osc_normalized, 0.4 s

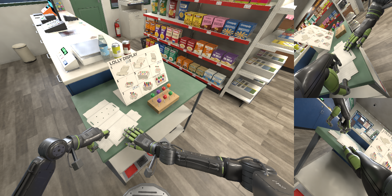R 356 61 729, 22 28 -93, 55 75 36, 32, tips 55 104 75, 27 145 94, 4 156 99, -18 147 95, -40 122 85. L 341 237 798, 12 -9 -99, -79 60 -15, 28, tips 16 -17 107, 16 -77 108, 6 -43 75, -10 -40 66, -22 -39 60. Base. Camera 97 1 1382, 70 2 -72, 2 -100 0

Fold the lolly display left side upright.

[-0.002, -0.001, -0.012, 0.000, 0.000, 0.000, 0.65, 0.000, 0.000, 0.000, 0.000, 0.000, 0.000, 0.006, -0.019, 0.014, 0.000, -0.007, 0.007, 0.000, 0.000, 0.000, -0.021, -0.017, -0.032, 0.000, 0.000, 0.000, 0.41, 0.000, 0.000, 0.000, 0.000, 0.000, 0.000, 0.000, 0.000, 0.000, 0.000, 0.000, 0.000, 0.000, 0.000, 0.000, 0.000, 0.000, 0.000]
